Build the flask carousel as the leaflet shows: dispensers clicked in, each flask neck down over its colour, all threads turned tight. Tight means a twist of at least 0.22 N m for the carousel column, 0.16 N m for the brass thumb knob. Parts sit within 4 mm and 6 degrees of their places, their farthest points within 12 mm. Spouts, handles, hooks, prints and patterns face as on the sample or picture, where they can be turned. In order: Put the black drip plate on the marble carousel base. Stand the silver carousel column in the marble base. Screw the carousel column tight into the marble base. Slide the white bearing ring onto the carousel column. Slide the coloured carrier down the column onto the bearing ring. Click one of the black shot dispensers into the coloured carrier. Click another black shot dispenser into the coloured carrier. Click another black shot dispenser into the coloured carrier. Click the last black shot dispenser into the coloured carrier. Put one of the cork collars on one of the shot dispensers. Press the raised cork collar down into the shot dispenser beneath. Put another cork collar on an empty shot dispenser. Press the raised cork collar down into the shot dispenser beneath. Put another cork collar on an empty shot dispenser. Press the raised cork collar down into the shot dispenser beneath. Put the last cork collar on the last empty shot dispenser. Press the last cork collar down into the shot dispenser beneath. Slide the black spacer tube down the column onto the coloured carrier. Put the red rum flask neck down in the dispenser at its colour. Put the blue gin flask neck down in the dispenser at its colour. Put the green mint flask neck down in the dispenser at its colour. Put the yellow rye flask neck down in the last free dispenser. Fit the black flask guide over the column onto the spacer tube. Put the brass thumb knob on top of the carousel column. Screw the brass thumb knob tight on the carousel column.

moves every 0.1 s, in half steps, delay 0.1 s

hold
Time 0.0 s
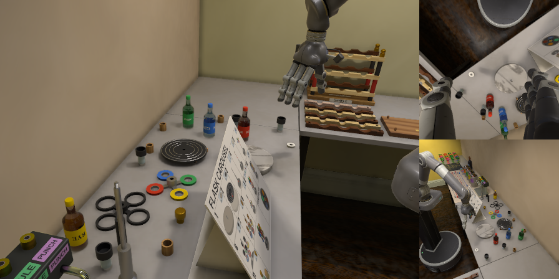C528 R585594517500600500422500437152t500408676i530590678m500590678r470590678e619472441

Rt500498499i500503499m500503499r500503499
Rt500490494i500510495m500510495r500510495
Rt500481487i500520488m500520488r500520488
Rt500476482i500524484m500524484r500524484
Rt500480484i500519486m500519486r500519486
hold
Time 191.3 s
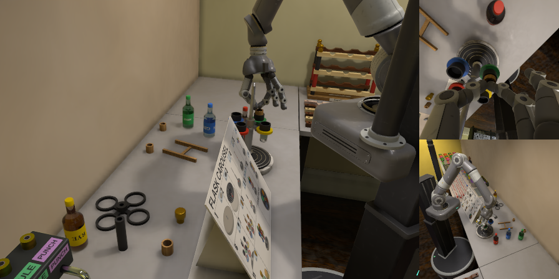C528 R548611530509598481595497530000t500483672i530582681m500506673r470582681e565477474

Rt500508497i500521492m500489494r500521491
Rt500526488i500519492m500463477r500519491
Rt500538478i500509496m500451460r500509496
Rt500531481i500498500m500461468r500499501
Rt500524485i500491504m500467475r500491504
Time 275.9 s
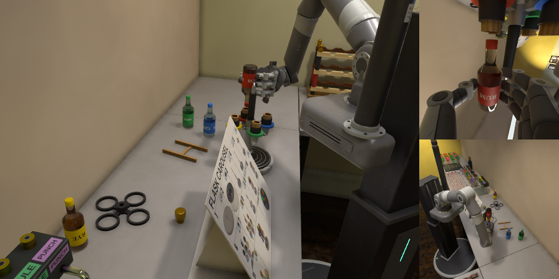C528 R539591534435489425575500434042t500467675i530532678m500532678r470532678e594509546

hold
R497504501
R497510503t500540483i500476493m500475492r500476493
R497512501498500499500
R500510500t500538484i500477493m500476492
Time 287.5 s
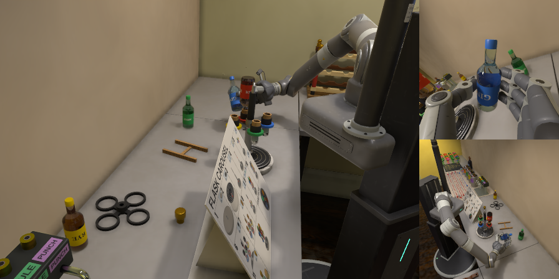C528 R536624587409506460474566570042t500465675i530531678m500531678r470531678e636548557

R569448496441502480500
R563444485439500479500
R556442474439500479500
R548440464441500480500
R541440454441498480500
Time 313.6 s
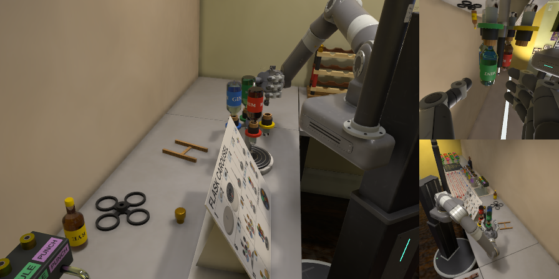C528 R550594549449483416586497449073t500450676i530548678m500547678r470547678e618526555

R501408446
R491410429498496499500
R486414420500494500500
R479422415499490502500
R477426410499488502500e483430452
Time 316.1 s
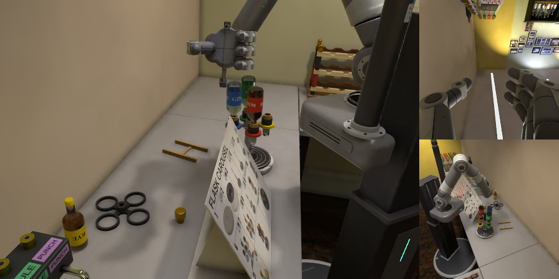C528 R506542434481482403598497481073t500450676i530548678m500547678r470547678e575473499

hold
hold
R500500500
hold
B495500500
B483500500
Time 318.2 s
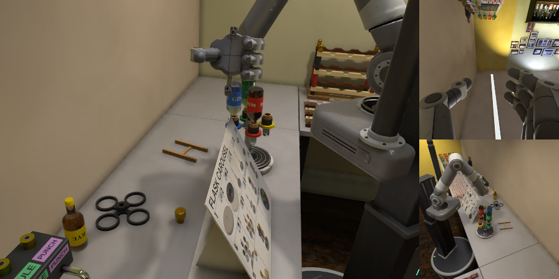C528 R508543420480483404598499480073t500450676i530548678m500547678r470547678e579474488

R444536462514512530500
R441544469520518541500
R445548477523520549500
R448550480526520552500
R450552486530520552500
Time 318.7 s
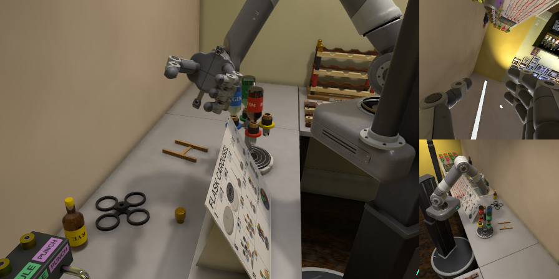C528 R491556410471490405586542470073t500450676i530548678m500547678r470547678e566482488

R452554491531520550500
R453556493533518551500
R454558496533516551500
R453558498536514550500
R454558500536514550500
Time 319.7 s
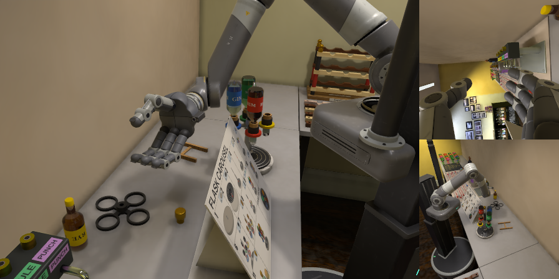C528 R465589409449512415505599511073t500450676i530548678m500547678r470547678e550498491

R462562508544506544500
R463564511545504543500
R461562510545502543500
R463562511546502541500
R463564511546502541500
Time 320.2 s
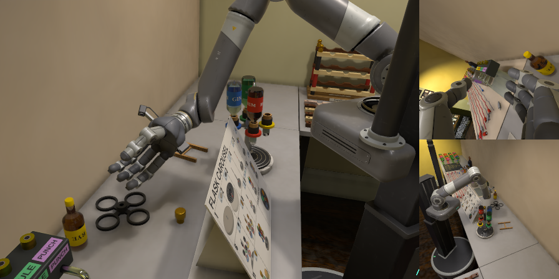C528 R455605412440521423470583546073t500450676i530548678m500547678r470547678e544506490

R464564513548500540500
R464564513549498538500e472526469
R464562513550496536500
R465562511551496534500
R463566515548496531500
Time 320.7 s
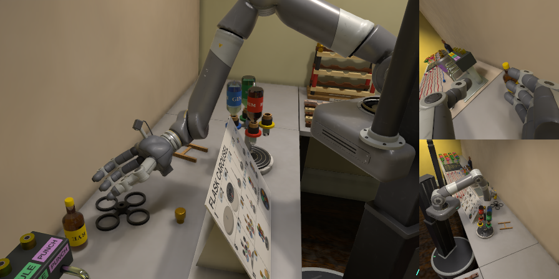C528 R443625416432532434443532575073t500450676i530548678m500547678r470547678e534517482

R463570517545496527500
R465568516535496521500
R469560513522498514500
R476544510512500507500
R483528504
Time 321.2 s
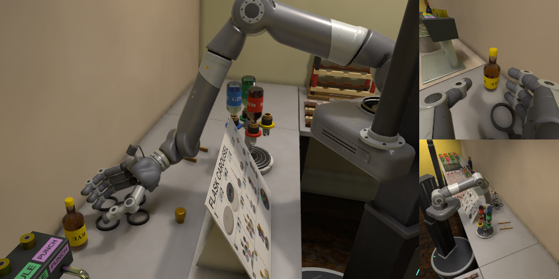C528 R434642419428537441437500577073t500450676i530548678m500547678r470547678e528530476

R492512503
hold
hold
R500500500
R498500499
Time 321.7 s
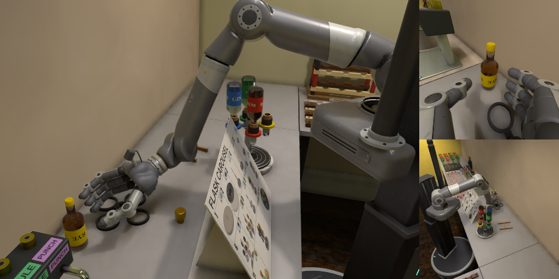C528 R433644420428537442437500578073t500450676i530548678m500547678r470547678e528531475

R493504495
R486506488
R471512477501500498500
R460518470
R464518472
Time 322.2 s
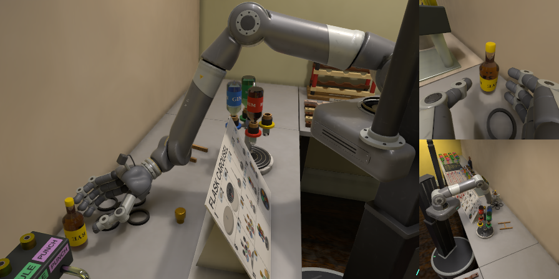C528 R427647415428538442437500578073t500450676i530548678m500547678r470547678e526536472

R471514475
R479510483
R484508487
hold
R499500497
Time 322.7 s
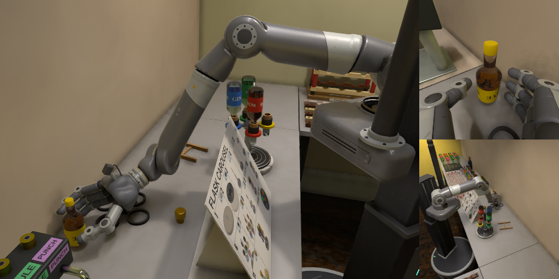C528 R421650411428538442437500578073t500450676i530548678m500547678r470547678e524542468

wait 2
Rt500504500i500496500m500496500r500496500
Rt500512500i500488500m500488500r500488500
Ri500488500m500488500r500488500
Rt500512500i500488500m500488500r500488500
Rt500513500i500488500m500487500r500487500
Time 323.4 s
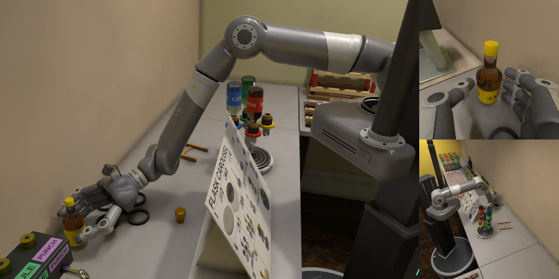C528 R421650411428538442437500578057t500458676i530539678m500538678r470539678e524542468

Rt500513500i500488500m500487500r500487500
Rt500500499i500488500m500500499r500497499
Rt500518494i500494498m500491497r500492497
R500498500t500536485i500487495m500483494r500484494
R500488500t500548477i500481492m500476492r500477492
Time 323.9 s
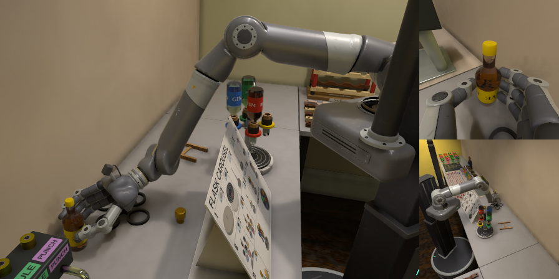C528 R421650411428538442437500578045t500463677i530528679m500531678r470530678e524542468

R501472503t500545478
R502452505t500544479i500479493m500475492r500476492
R505436509
R512418524496502498500m500474492
R522406542491504496500
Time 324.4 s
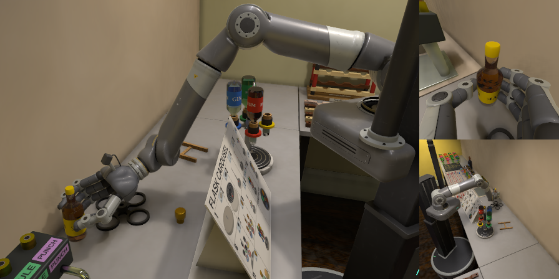C528 R422638412428538442438501578042t500466675i530529678m500532678r470530678e527529470

R530400554483506493500
R534402560476510490500
R539406562469514487500
R545410564459516483500
R548412566453516483500
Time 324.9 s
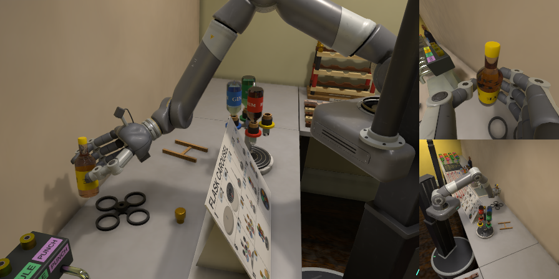C528 R431612428425532442447524582042t500466675i530529678m500532678r470530678e540507482

R550412566451518482500
R554416568452516480500
R558418568449514481500
R560422568449514481500
R563424567449512481500
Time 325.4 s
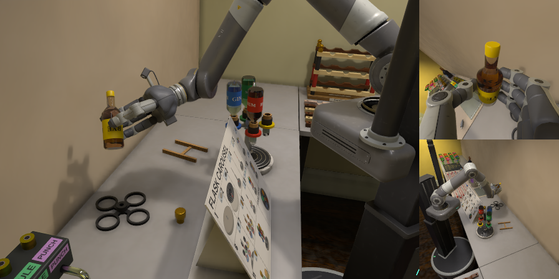C528 R446589446420520443469567568042t500466675i530529678m500532678r470530678e558491493

R566424564449510483500
R570426566447510482500
R574430568447508482500
R576434568447506482500
R576436566447506482500
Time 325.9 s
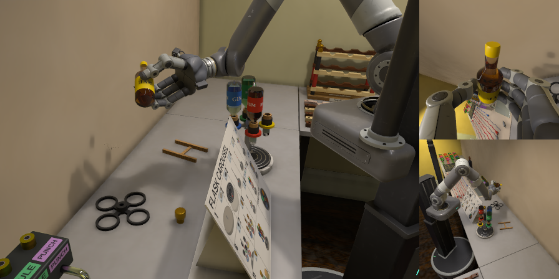C528 R465568465417508445489595530042t500466675i530529678m500532678r470530678e578479497

R579440565446504484500
R583442565446502484500
R588446565448500485500
R590452564448500485500
R592456564446500484500
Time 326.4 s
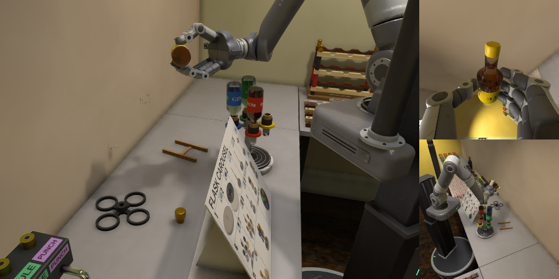C528 R488553483415495447507598481042t500466675i530529678m500532678r470530678e595471496

R595462563445498486500
R598468562445496486500
R600476561445494486500
R603486560447492487500
R604498558447492487500
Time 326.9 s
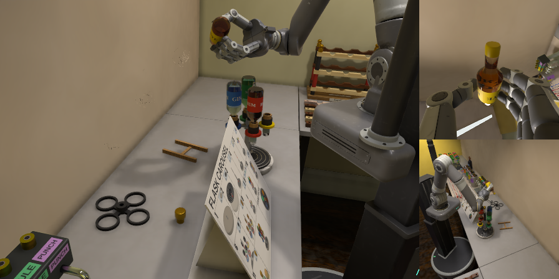C528 R516544499414483451521574436042t500466675i530529678m500532678r470530678e609470498

R604512556446490488500
R604530552446488488500
R598548550446488488500
R587566541448488489500t500543481i500478492
R576584532452488491500
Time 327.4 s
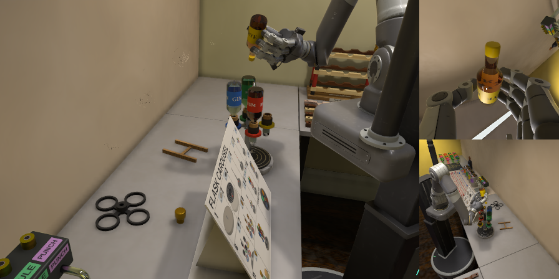C528 R544551514416470455535531412042t500466675i530529678m500532678r470530678e622482516

R557600524460488492500
R542608518468490493500
R527606509478492495500
R516596504488496497500
R506574500494498498500
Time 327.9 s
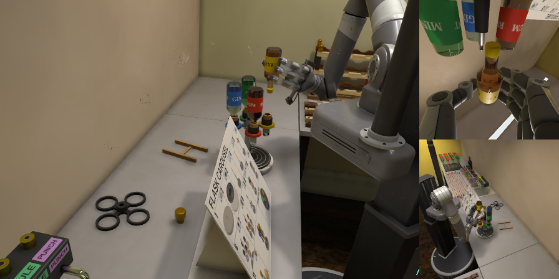C528 R556576519417462458544502410042t500466675i530528678m500532678r470530678e628505535

R501556498
R499540497
R500526500
R500512500
hold
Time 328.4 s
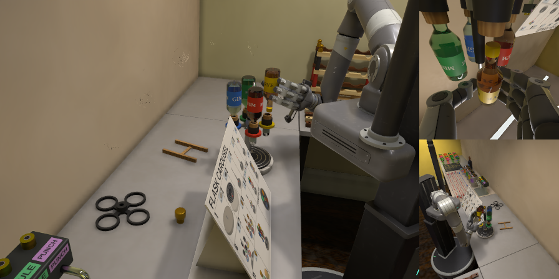C528 R557591519417462459545500411042t500466675i530528678m500532678r470530678e628520542

hold
hold
R497504501
R495510502501500503500t500541483i500480493m500475492r500477492
R495510502t500540483m500476492
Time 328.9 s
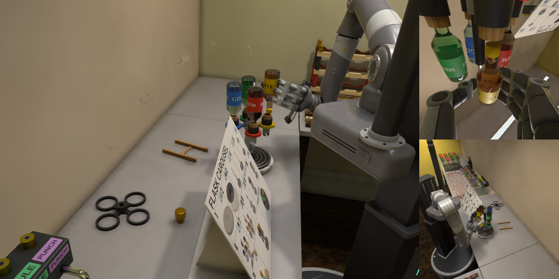C528 R556592519417462459545500411042t500466675i530528678m500532678r470530678e628522542

R499508502t500539484
R503508499499500502500i500481493r500478492
R504510500498500504500t500538485m500477493
R506512500500500506500r500478493
R506512500500500506500
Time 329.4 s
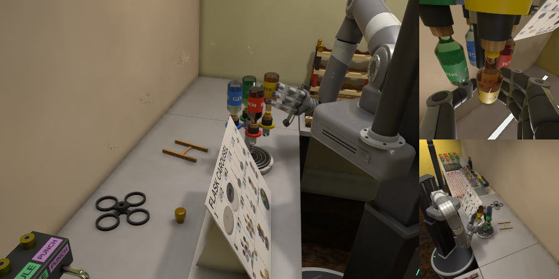C528 R556595519418460459545501411042t500466675i530529677m500532678r470530678e629525543

R506514500500500506500
R506516502500500506500
R504518502
R502522501
R500522500
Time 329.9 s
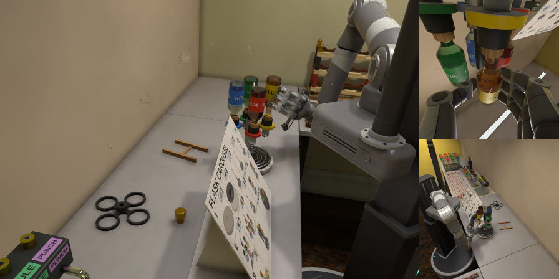C528 R558598519421455459545503411042t500466675i530528677m500532678r470530678e632534545

R500522500
R500522500
R500522500
R500520500
R500518500
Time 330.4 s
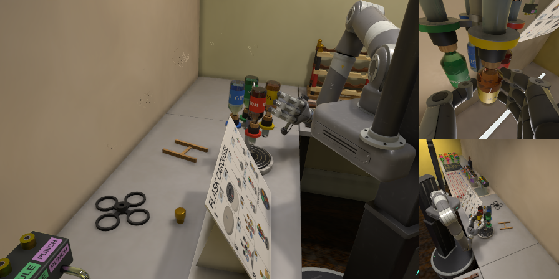C528 R558602519421455459545503411042t500466675i530528677m500532678r470530678e632537546

Rt500539483i500482494m500478493r500480493
hold
R499508502502500496500
R497504501501500492500
R496500500499500491500
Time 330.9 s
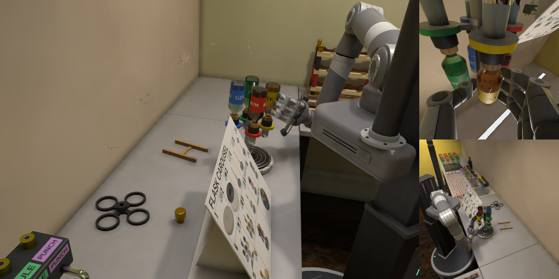C528 R557603519421455459545503411042t500466675i530529678m500532678r470530678e631536546

R496496500500500494500
hold
R500500500501500498500
hold
hold
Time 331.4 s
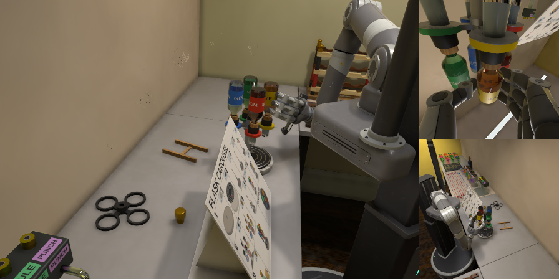C528 R557603519419458459545501411042t500466675i530529678m500532678r470530678e629534546

R500500500
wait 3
Rt500524492i500489497m500486497r500487497
R502502501t500504499i500498500m500498500r500498500
Rt500499500i500501500m500501500r500501500
Rt500498500i500502500m500502500r500502500
Rt500497500i500503500m500503500r500503500
Rt500495500i500508500m500506500r500508500
Rt500485500i500516500m500513500r500515500
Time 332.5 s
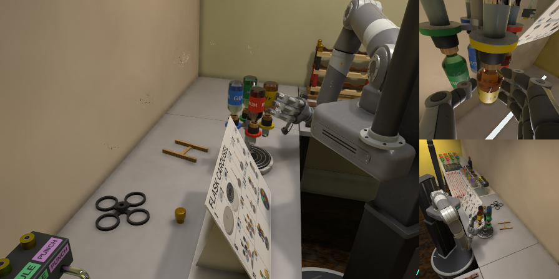C528 R557603519419459459545501411048t500463676i530532678m500535679r470533678e629534546

R502500501t500488500
R509500504t500492500
R520500510
R537500520
R548500524
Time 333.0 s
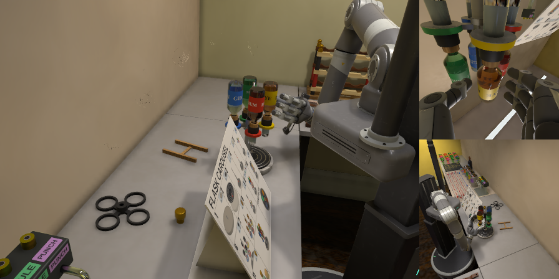C528 R559603520419459459545501411072t500451676i530547678m500547679r470547678e631534545

R542500520
R527500513
hold
R502500501
hold
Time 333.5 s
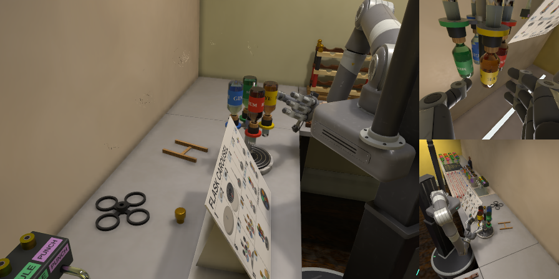C528 R568603525419459459545501411073t500451676i530547678m500547679r470547678e639534544

hold
Rt500497501i500505501m500503500r500505500
Rt500487504i500518501m500513502r500518501
Rt500476504i500549495m500528502r500552494
Rt500467501i500562485m500536500r500557489
Rt500471498i500549483m500530497r500552480
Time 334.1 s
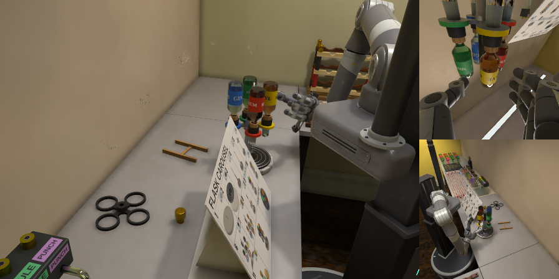C528 R568603525419459459545501411098t500439679i530569680m500561681r470569680e639534544

Ri500525487
Rt500489497i500513490r500516488
Rt500494498i500509492
hold
R506496502t500506499m500491500
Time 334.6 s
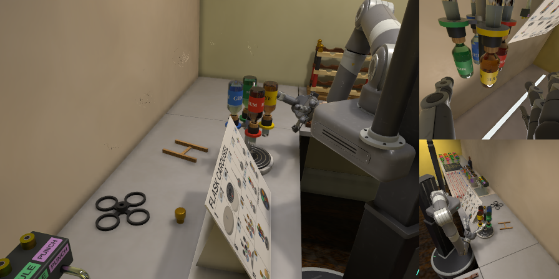C528 R568603525419459459545501411152t500409677i530621660m500590678r470623658e639534544

R516490509t500511500m500488500
R520472510503500497500t500511500i500501500m500489500
R515446511509502495500t500509499m500489499
R501432503515504491500t500507499m500489500e498404469
R480430492523504486500t500507499m500489500e476386460
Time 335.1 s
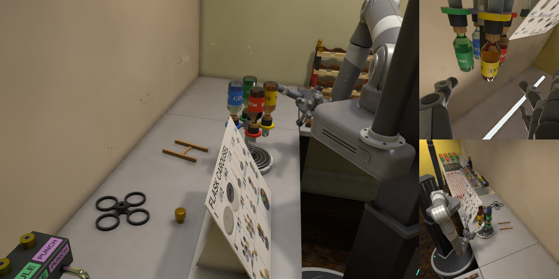C528 R571594527417463458544504410128t500422676i530626656m500573678r470624657e641520539

R465430485530506484500t500507500m500488500
R458438480533504483500t500507500m500488500
R455444479534502482500t500508500m500488500
R453448478536502480500t500508500m500488500
R450450475537500479500t500509500m500488500
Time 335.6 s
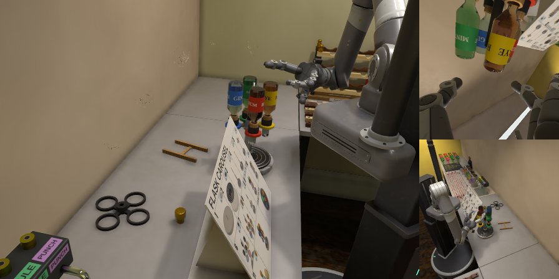C528 R561577522411491455542524413101t500432676i530625657m500556678r470624657e625487521

R447452471537498479500t500509500m500488500
R445454471538498481500t500510500m500488500
R443458470539496479500t500510500m500495500
R438460468540494478500t500510500m500495500
R433460463540492476500t500509500m500496500
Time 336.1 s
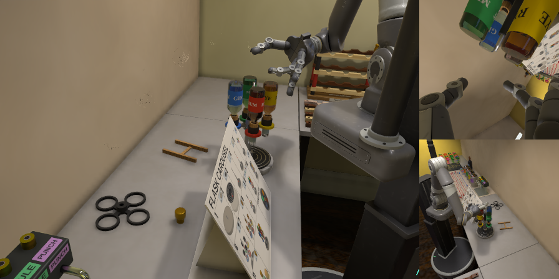C528 R545566514414526456552545427073t500444676i530625657m500541678r470624657e613464487

R423460457544488473500t500511500
R414462451549484471500t500512500
R409466447551480467500t500502499m500495499
R406472446549478466500t500513497i500497503m500478494r500496503
R402480444547476465500t500502500i500499500m500498500r500501500
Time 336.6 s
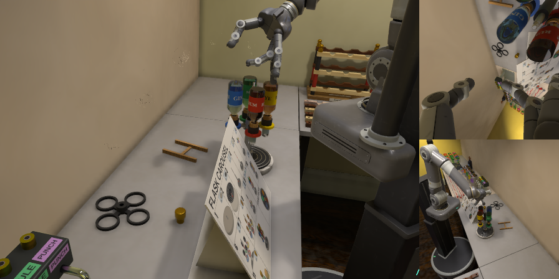C528 R522557501434566465575553460055t500456676i530625657m500535678r470624657e614457456

R402488444545474465500t500514498i500498502m500487497r500497502
R409494447538474466500t500500501i500502498m500512503r500503498
R419502451533474468500
R424508453530474469500
R425514451528474468500i500503497
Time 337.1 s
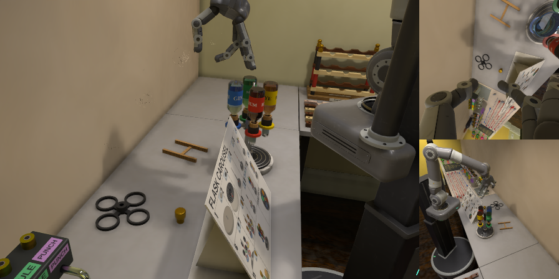C528 R498555487468593482595533500048t500463676i530623659m500534678r470625657e603459462

R423522451526474468500
R419532449522476468500
R416542446519478471500
R415554443513484479500i500503497
R418564442508492492500
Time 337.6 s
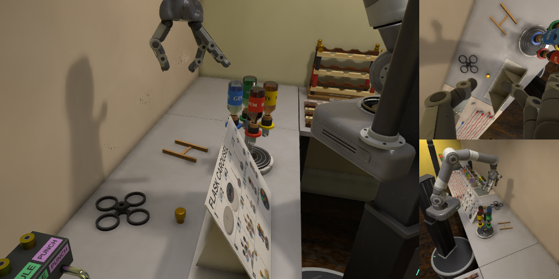C528 R479562474498600497597503525051t500462676i530623659m500536678r470625657e576469471

R424574444503496499500
R429582447e420566495
R434590451e429566494
R439598455
R448602459
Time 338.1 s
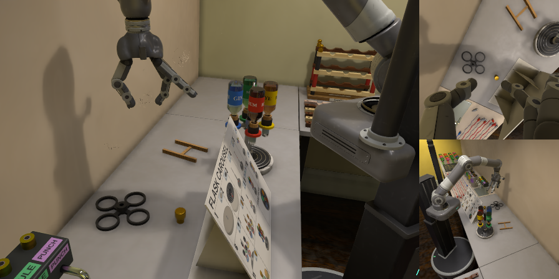C528 R456587457503600501596497529051t500462676i530622659m500536678r470625657e546492468

R453608463
R458612470
R467616475
R474618478e460574492
R479620483e465576496
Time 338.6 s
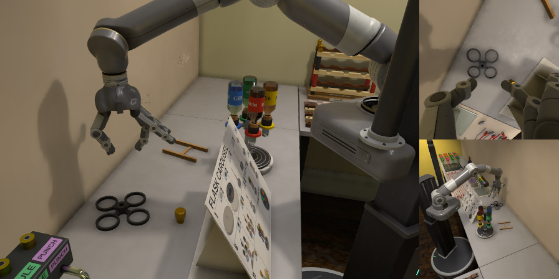C528 R445615447503600501596497529051t500462676i530622659m500536678r470625657e533510463

R485612489e472570495
R491600496e479562498
R496576500
R501550503
R501524503
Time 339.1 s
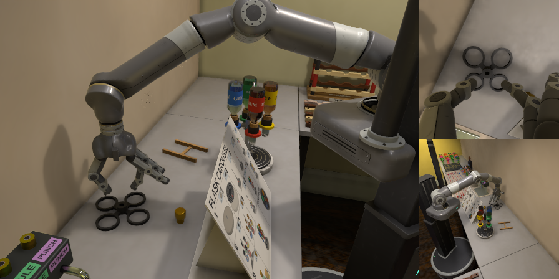C528 R441645444502600501596497529051t500462676i530622659m500536678r470625657e525531461

R501508503
R501500503
hold
hold
hold
